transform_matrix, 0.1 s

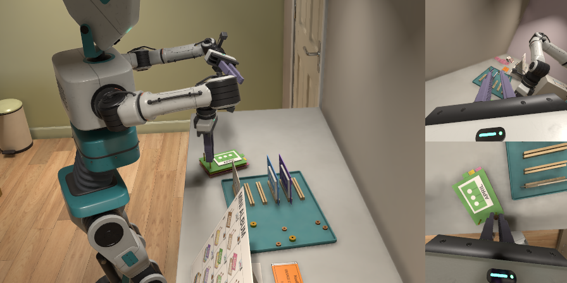R 373 -131 894, 0 0 -100, -61 -80 0, 14. L 553 -19 1119, -5 -98 -20, -88 -6 48, 22. Base. Camera -197 -1456 1761, 35 80 -49, 90 -43 -6
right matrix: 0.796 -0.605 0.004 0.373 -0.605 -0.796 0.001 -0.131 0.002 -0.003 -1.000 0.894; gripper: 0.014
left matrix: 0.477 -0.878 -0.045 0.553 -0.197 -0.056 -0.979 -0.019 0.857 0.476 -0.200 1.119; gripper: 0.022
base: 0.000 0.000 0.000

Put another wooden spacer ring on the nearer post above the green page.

right matrix: 0.796 -0.606 0.003 0.373 -0.606 -0.796 0.001 -0.131 0.002 -0.003 -1.000 0.888; gripper: 0.000
left matrix: 0.477 -0.878 -0.045 0.553 -0.197 -0.056 -0.979 -0.020 0.857 0.476 -0.200 1.119
